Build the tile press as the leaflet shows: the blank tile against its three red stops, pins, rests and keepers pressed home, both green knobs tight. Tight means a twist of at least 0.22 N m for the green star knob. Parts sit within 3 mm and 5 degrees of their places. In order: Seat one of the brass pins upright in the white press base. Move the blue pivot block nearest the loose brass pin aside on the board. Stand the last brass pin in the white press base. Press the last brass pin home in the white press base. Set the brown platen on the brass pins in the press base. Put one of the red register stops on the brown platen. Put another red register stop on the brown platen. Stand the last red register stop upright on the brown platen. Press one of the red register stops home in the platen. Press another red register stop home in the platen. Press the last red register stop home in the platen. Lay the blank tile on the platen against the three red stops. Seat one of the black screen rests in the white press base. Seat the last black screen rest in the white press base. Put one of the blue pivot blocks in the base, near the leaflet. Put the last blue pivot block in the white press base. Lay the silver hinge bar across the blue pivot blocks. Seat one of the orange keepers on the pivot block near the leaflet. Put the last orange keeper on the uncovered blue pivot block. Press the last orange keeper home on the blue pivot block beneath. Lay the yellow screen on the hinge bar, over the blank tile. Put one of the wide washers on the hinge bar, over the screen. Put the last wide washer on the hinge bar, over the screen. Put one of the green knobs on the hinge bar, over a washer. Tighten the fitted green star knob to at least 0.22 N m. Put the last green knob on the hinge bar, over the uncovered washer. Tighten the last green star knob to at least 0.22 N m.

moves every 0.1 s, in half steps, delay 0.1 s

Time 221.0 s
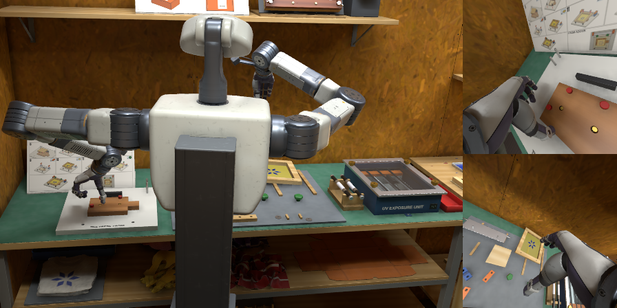C521 R525607688500600500504500600096t515488623i521606624m504606625r487607622l472604602e590590623 L377690647500600500593500463096t517514620i517390616m503416615r487438608l478455589e352599585

Lt499513490i503487494m501474494r502454494l491435486
Lm501490495r503482493l498469480
Lt501502498i500498499m500494497r502489493
Ll502497496 B501498501
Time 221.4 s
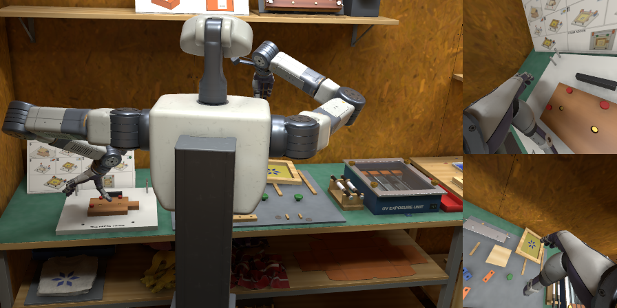C521 R525607688500600500504500600096t515488623i521606624m504606625r487607622l472604602e590590623 L377690647500600500593500463096t515536607i521370607m504372609r488376609l468377586e352599585

B502491503
Ll500499499 B504481506
Lr500499500 B506470509
B507461512
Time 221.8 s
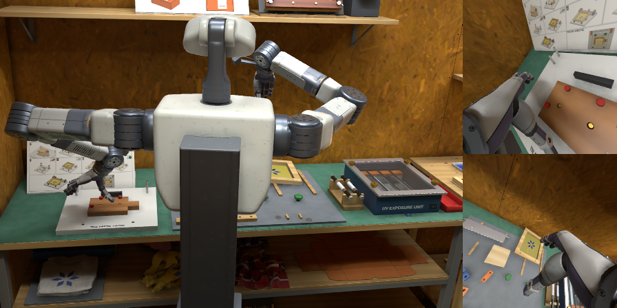C521 R527607690500600500503500600096t515488623i521606624m504606625r487607622l472604602e593590625 L380690646501600500593499464096t515537607i521370607m504370608r488370604l469375583e355599585

B509453514
B511446516
B510440518
B510436520
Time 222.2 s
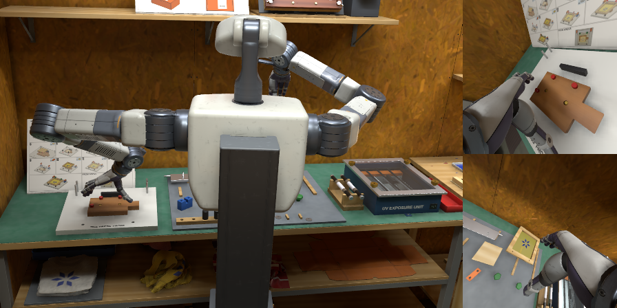C521 R542607695500600500499500600096t515488623i521606624m504606625r487607622l472604602e609590632 L397690645500600500595500468096t515537607i521370607m504370608r488369604l469375583e373599583

B510433521
B509430521
B507431520
B506432520
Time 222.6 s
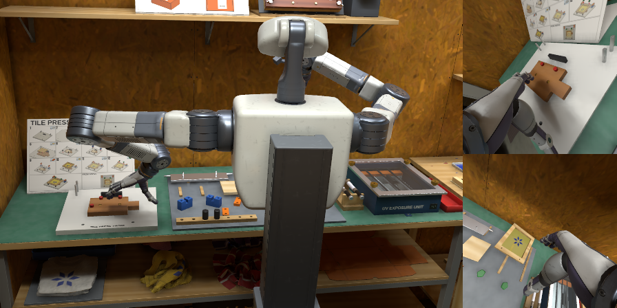C521 R562607701500600500492500600096t515488623i521606624m504606625r487607622l472604602e631590643 L420690642500600500597500474096t515537607i521370607m504370608r488369604l469375583e399599579

B506437519
B505441518
B502447516
B501455514
